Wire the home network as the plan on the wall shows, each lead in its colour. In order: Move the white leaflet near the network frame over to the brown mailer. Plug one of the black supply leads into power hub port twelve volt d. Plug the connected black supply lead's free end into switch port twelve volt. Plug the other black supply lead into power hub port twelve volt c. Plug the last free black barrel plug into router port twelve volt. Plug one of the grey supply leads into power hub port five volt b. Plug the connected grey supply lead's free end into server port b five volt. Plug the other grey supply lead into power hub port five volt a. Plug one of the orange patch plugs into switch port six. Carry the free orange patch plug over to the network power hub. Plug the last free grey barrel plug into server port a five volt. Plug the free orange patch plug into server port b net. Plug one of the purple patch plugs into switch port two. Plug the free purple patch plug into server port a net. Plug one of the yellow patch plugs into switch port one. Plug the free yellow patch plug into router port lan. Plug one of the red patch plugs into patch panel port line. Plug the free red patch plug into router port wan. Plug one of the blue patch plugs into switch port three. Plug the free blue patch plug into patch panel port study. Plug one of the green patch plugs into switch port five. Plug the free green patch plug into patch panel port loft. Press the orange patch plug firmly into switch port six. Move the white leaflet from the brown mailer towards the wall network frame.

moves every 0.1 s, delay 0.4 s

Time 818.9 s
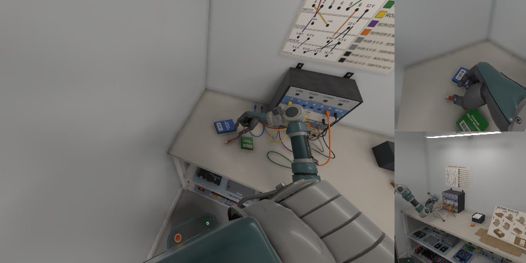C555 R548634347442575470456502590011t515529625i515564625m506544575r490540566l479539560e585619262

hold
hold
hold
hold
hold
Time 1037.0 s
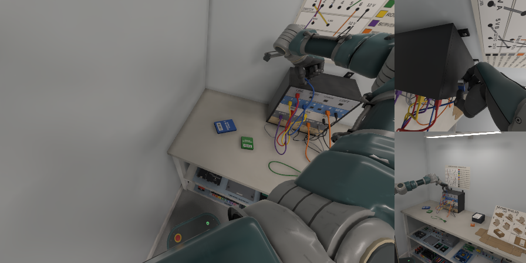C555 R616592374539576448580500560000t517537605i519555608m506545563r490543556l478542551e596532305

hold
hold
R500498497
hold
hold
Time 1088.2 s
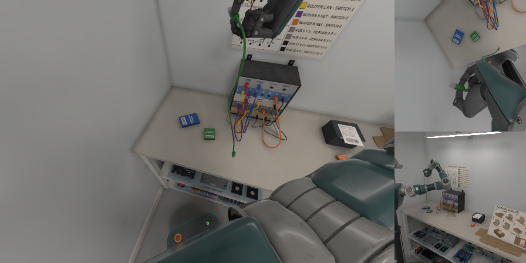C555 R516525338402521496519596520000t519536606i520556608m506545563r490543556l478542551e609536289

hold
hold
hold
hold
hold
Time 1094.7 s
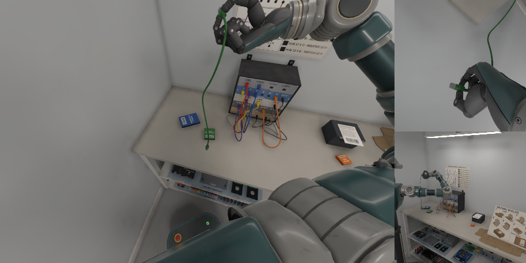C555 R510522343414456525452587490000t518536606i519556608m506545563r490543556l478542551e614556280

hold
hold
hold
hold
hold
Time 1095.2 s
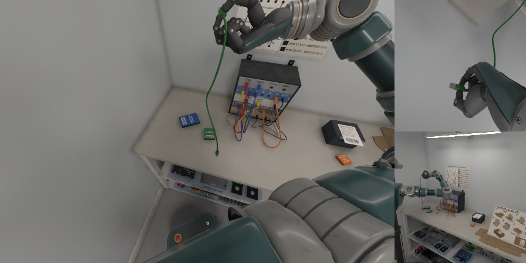C555 R510522343414456525452587490000t518536606i519556608m506545563r490543556l478542551e614556280

hold
hold
hold
hold
hold
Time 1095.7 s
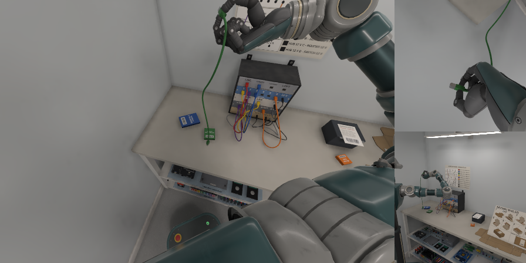C555 R510522343414456525452587490000t518536606i519556608m506545563r490543556l478542551e614556280

hold
hold
hold
hold
hold
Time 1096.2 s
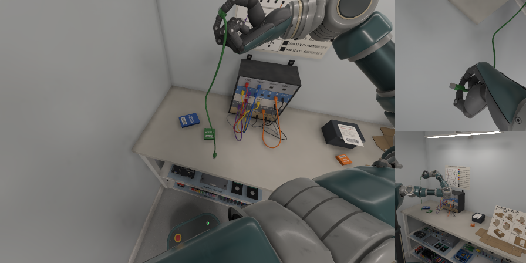C555 R510522343414456525452587490000t518536606i519556608m506545563r490543556l478542551e614556280

hold
hold
hold
hold
hold
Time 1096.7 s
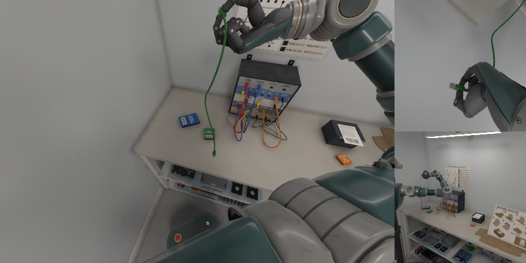C555 R510522343414456525452587490000t518536606i519556608m506545563r490543556l478542551e614556280

hold
hold
hold
hold
hold
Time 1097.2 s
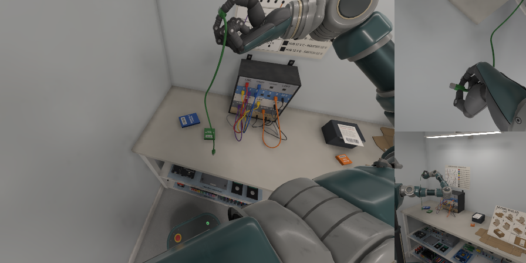C555 R510522343414456525452587490000t518536606i519556608m506545563r490543556l478542551e614556280

hold
hold
hold
hold
hold
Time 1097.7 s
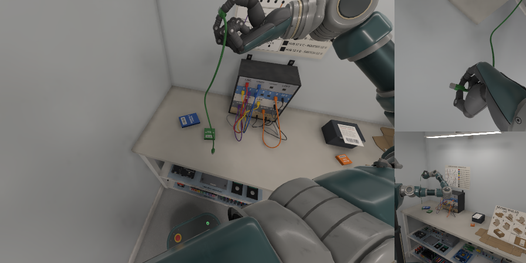C555 R510522343414456525452587490000t518536606i519556608m506545563r490543556l478542551e614556280

hold
hold
hold
hold
hold
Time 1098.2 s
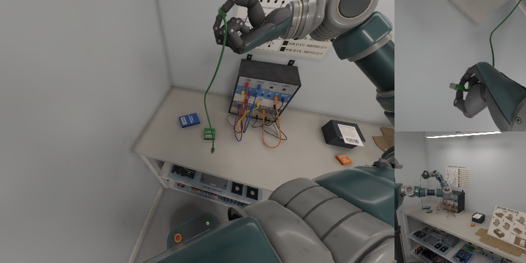C555 R510522343414456525452587490000t518536606i519556608m506545563r490543556l478542551e614556280

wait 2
R503508498502499495500t501507497i501493497
R507518496503497490500t501507496i501492496
R511526495504495485500
R512530495505494483500t501509495i502491495
R512533495505494482500t501511495i502489494e502501495
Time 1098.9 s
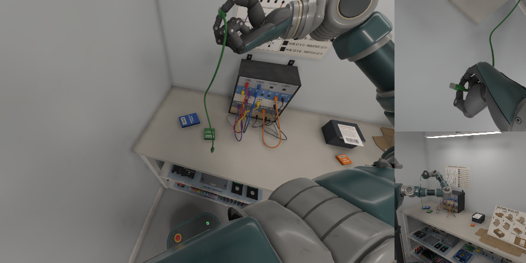C555 R510522343414456525452587490000t518536606i519556608m506545563r490543556l478542551e614556280

R513535494505494481500t502513493i502488492
R515536494505494481500t502515492i501486491
R518537495505494482500t502516491i502485490
R521538496504497485500t502517490i503484490
R524537497503500489500
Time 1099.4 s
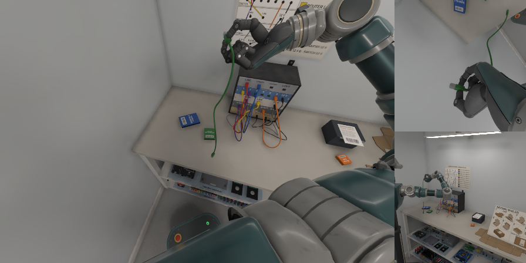C555 R515537341404476515475597494000t518536606i521556608m506545563r490543556l478542551e615558278

R527537497501505494500t502515492i502486491
R529536497500508499500t503516491i503485491e503529467
R531535497500510501500t502515491i502486491e502529462
R532535498499510501500t502513492i502487492
R532534499499510502500t502509495i502492495m500500499
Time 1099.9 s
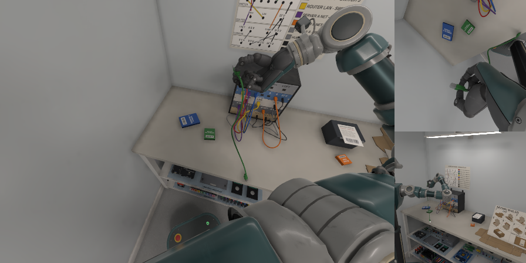C555 R525557339400503508503600500000t517537606i519555608m506545563r490543556l478542551e616563273

R531534500499510502500t502507496i501493496
R530533500499510502500
R528533500499510501500
R527531501498509500500
R526529503496508499500e492516487
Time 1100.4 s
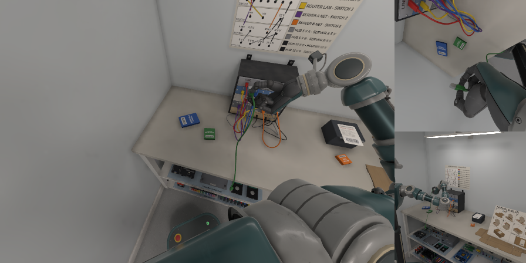C555 R541575339403502523502600499000t517536606i520555608m506545563r490543556l478542551e616577256

R525527505495507499500e493515493
R524526506496506500500t501509496i501492496m500500501e495509495
R523526506496506499500t501508496e498503496
R522525506495506499500
R520523507495507499500
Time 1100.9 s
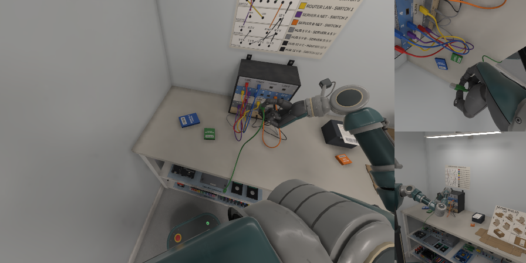C555 R556592341408501539499600496000t517536606i519556608m507545562r490543556l478542551e613586244

R519520510496507499500
R515517514497504499500
R511513518
R508509520
R506507521
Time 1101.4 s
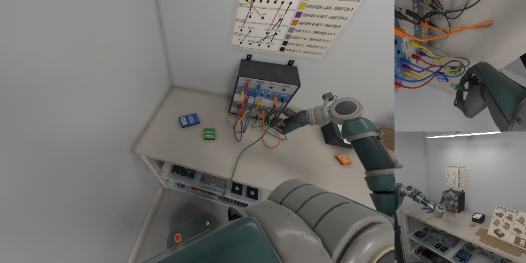C555 R569605344413505548499599488000t517536606i519556608m506545563r490543556l478542551e611589242

R504505517
R503503513
R502501507500501500500
hold
hold
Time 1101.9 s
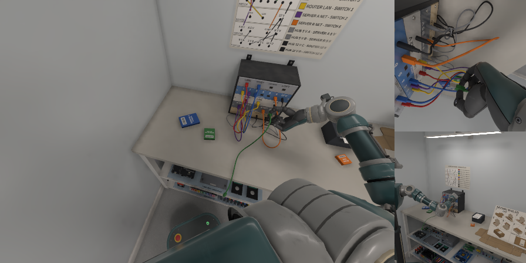C555 R575612353414507551499599485000t517536606i519556608m506545563r490543556l478542551e612588249

hold
hold
hold
R498499500
hold
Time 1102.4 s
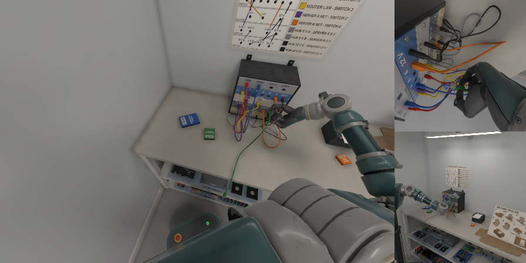C555 R576613357415507551499599485000t517536606i519556608m506545563r490543556l478542551e612587253

hold
hold
R501499505
R502500511500501500500
R504500518500502500500
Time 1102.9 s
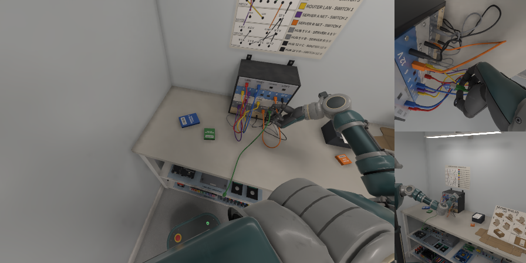C555 R576613358415507552499599485000t517536606i519556608m506545563r490543556l478542551e612587253

R504500521500502500500
R505499522501502500500
R504500521501503500500
R503500518t501509496i501491495
R503499514500501500500
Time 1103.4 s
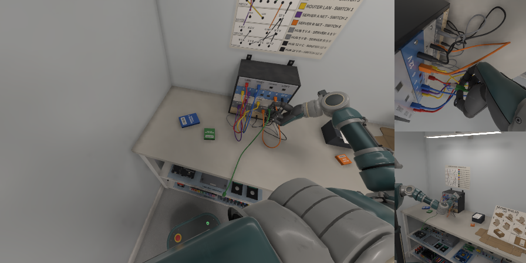C555 R577613362415507553499599485000t517536606i519556608m506545563r490543556l478542551e612586257

R503499512t502511494i502490494e500492515
R502499510t502512493i502488493e501490513
R501499508t502514492i503487492e500493511
R501499506t502515492i502485491
R501499505t503517490i502484489
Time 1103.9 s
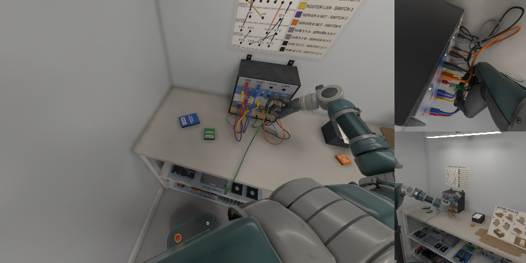C555 R579613372417506555498599486000t517536606i519555608m506545563r490543556l478542551e612583265

R501499505
R500498505
R500498505
R500499504
hold
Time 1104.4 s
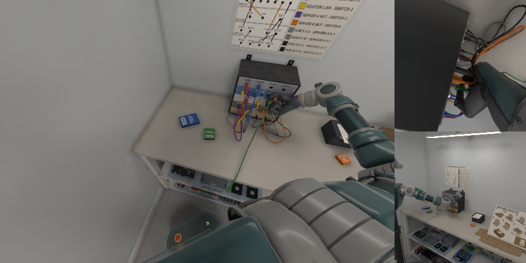C555 R581614376417506556497599485000t517536606i519555608m506545563r490543556l478542551e612581270

hold
hold
hold
hold
R499498501501501500500
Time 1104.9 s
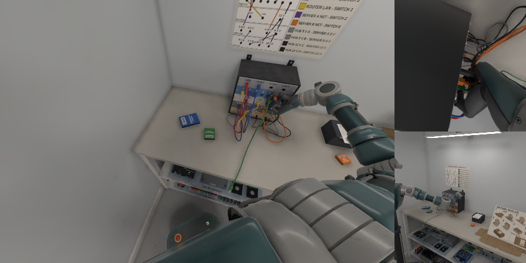C555 R581614378418506556497599485000t517536606i519555607m506545563r490543556l478542551e612580271

R499498501501504500500t503516491i503486491
R498499501500508500500
R498499501500510499500
R498499500500511499500t503515492i503486492
R499499500501511500500
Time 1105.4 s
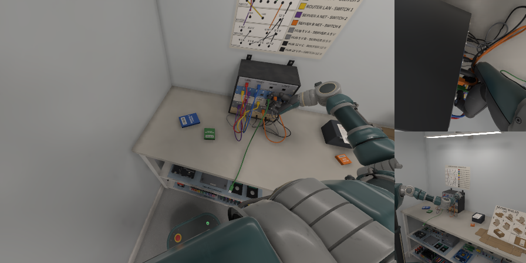C555 R581614378418506557497599485000t517536606i519555608m506545563r490543556l478542551e612580271

R499499500501510500500
R499499500500509500500
R499498500500506500500
hold
hold
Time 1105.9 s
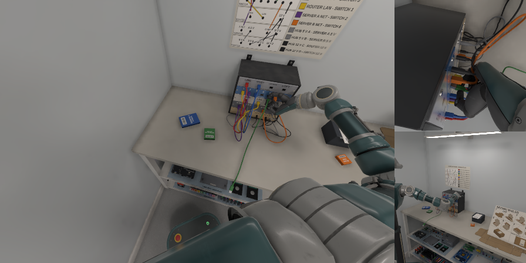C555 R581614378430506571495599486000t516536606i519555608m506545563r490543556l478542551e613582264

hold
R498500499501495501500
R497500499501491502500
R497500500500490502500
R497500500500492501500t502511494i502490494
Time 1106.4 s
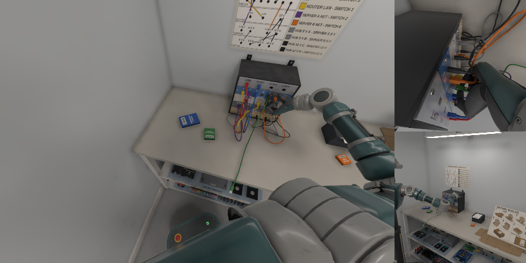C555 R581614379436506577494599487000t516536606i519555608m506545563r490543556l478542551e613583262

R499499501500495500500t502509495i502491495
R500499502t502511495i502490495
Rt502512494i502489493
Rt502513493i502487492
Rt503515492i502486491
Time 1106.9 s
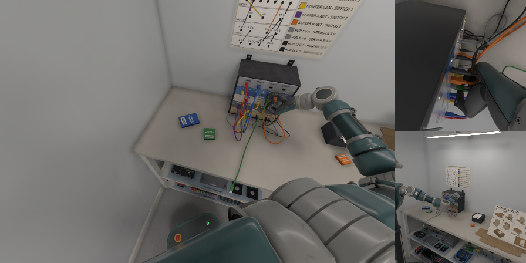C555 R580614378427504569493599487000t517536606i519555608m506545563r490543556l478542551e612583265

hold
hold
hold
R500500501500503500500e501498499
R501500501500506500500e502498496
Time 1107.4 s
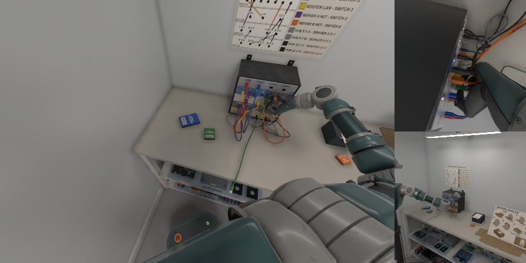C555 R580614379426504568493599486000t516537606i519556608m506545563r490543556l478542551e612583267

R502499501500507500500
R503499500501507500500
R503499501501507500500
R503499501500508500500
R504499501500506500500
